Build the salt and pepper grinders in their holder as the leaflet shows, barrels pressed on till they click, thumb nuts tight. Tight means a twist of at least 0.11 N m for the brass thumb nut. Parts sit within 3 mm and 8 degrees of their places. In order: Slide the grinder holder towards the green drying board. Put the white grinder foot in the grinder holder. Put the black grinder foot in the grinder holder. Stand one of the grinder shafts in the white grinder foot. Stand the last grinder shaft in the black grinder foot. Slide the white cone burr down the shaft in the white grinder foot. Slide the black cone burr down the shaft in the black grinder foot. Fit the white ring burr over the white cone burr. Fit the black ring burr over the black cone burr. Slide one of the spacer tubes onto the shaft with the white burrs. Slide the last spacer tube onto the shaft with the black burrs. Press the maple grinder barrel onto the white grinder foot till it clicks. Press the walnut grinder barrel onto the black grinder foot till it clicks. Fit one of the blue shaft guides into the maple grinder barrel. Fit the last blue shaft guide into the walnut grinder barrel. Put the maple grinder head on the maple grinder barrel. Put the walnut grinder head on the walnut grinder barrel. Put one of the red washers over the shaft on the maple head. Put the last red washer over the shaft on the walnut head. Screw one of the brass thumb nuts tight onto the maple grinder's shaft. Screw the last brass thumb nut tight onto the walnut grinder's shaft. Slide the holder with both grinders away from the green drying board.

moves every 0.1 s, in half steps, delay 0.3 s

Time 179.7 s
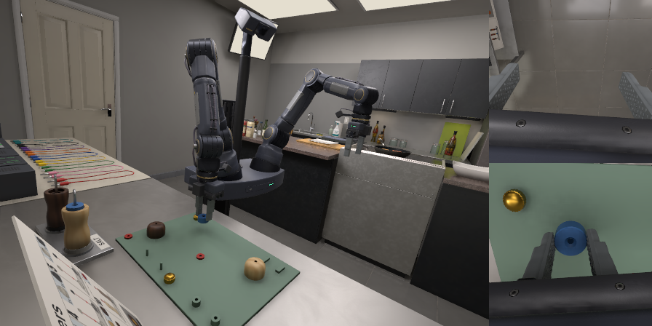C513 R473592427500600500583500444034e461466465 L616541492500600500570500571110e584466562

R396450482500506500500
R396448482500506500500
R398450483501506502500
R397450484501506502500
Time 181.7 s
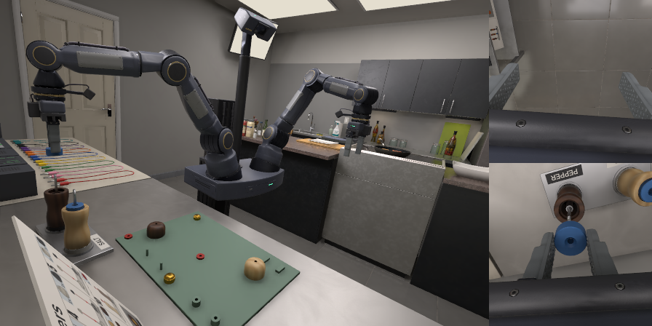C513 R377545408500600500569500427034e441481453 L616541492500600500570500571110e584466562

hold
hold
hold
R501496504500502500500
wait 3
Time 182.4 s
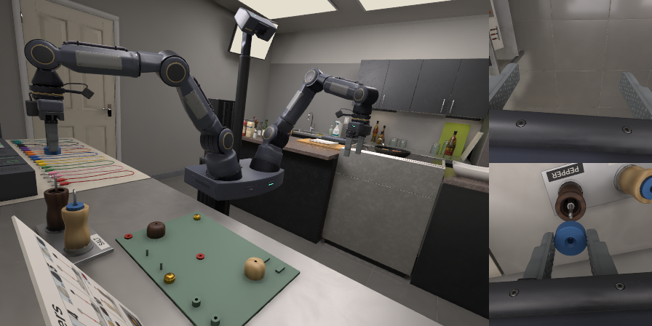C513 R377545408500600500568500427034e441481453 L616541492500600500570500571110e584466562

R499518504
R499540504
R501560502
R501564502
R501552502
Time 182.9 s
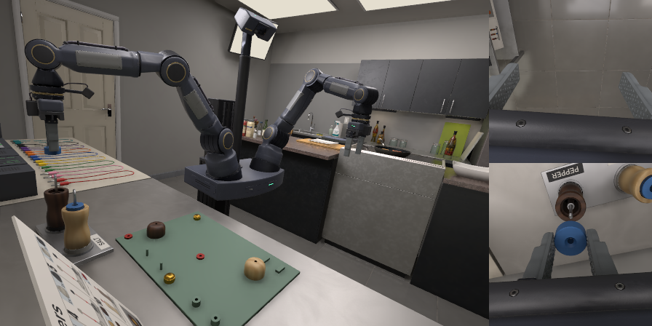C513 R377549409500600500568500427034e441482452 L616541492500600500570500571110e584466562

R501532504
R501528504
R501536502
R499552503
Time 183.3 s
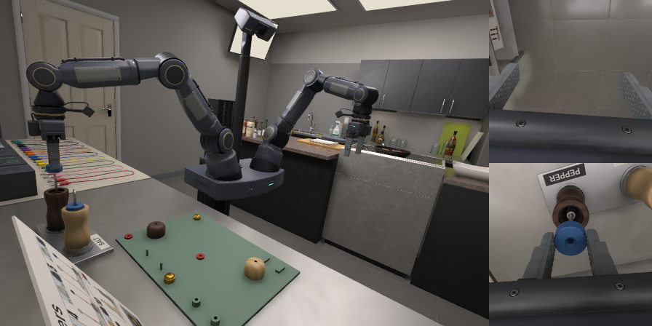C513 R377559408500600500568500427034e441483450 L616541492500600500570500571110e584466562

R499562503
R499548504
R499528504
R501512504
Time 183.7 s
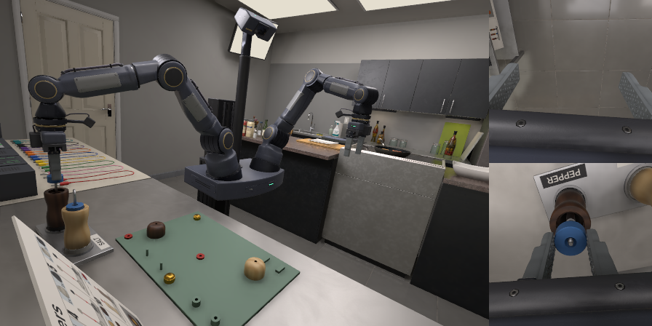C513 R377571408500600500568500427034e439486448 L616541492500600500570500571110e584466562

R501502502
hold
hold
R499498503500500500515
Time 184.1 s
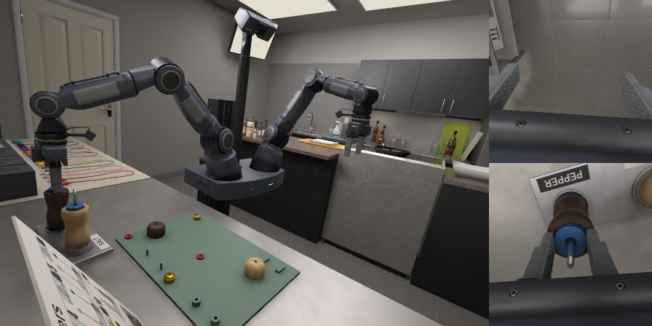C513 R377574408500600500568500427034e439487447 L616541492500600500570500571110e584466562

hold
hold
hold
hold
hold
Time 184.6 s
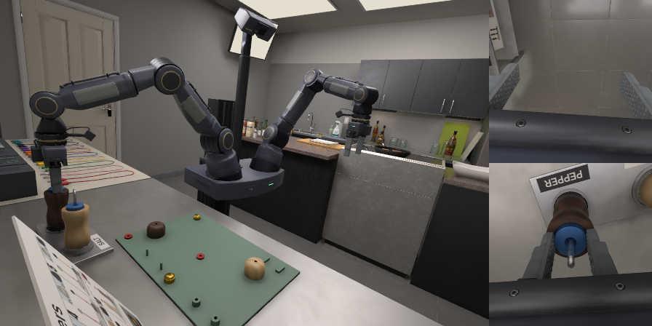C513 R377574408500600501568500427036e439488447 L616541492500600500570500571110e584466562

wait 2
R501480502
R501458502
R501436504
R503428503500500500521
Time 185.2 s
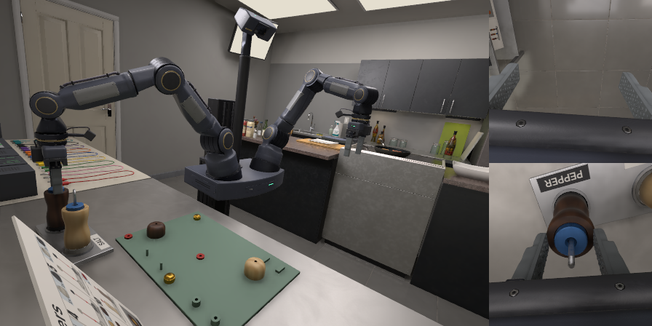C513 R377574408500600500568500427049e439487447 L616541492500600500570500571110e584466562

R511426500
R525440498
R557472493
R588504486500498500500
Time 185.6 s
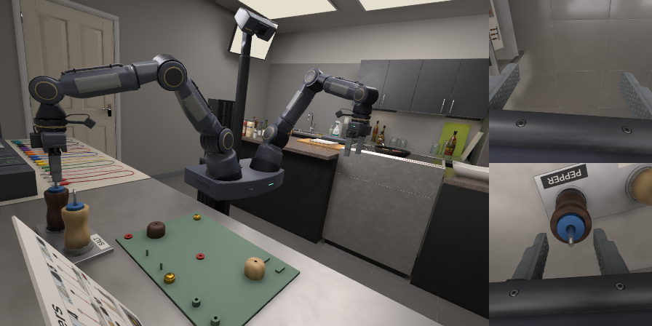C513 R378561408500600500568500427049e441483451 L616541492500600500570500571110e584466562

R605524484
R607526484
R610528482
R608526483
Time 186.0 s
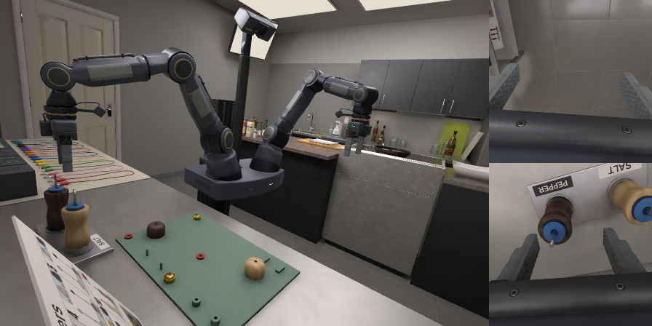C513 R391558406500600500569500427070e449475455 L616541492500600500570500571110e584466562

R608526483
R610526482
R610526482
R612526482
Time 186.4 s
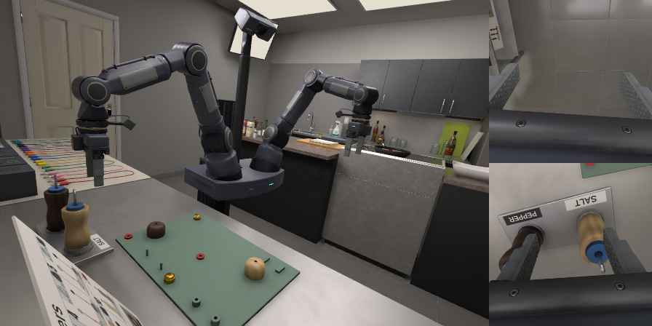C513 R416565401500600500569501427070e456471459 L616541492500600500570500571110e584466562

R610526482
R608528483
R612528480499498498500
R610528480e521508480
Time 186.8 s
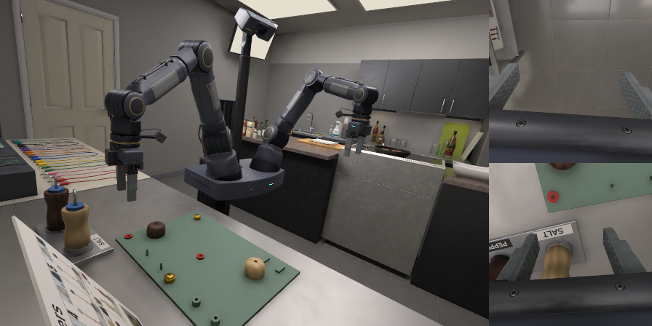C513 R439570397499600500569501427070e460469460 L616541492500600500570500571110e584466562

R608526483e522510477
R610526482
R610526482
R610526480498498501500
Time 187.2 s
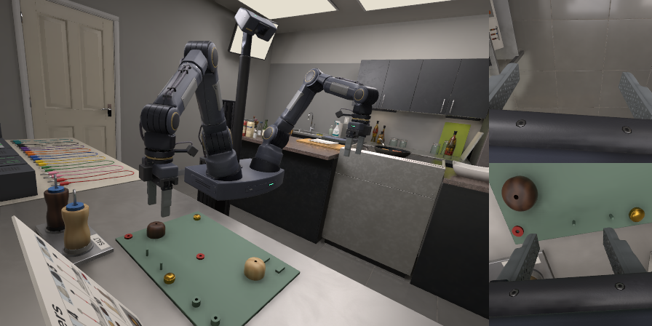C513 R459576394500600500569500428070e464471456 L616541492500600500570500571110e584466562

R610528482
R608526481
R606526482
R608526481
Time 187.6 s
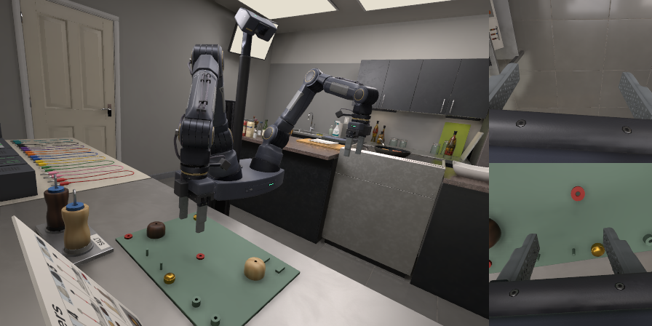C513 R485582389499600500570500428070e474474449 L616541492500600500570500571110e584466562

R608526483
R604524482
R580520487
R552512492
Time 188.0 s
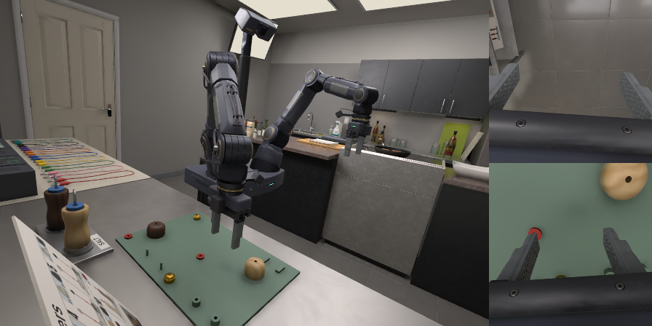C513 R504588385499600500570500428070e486481443 L616541492500600500570500571110e584466562

R527504499
R509500501
hold
hold
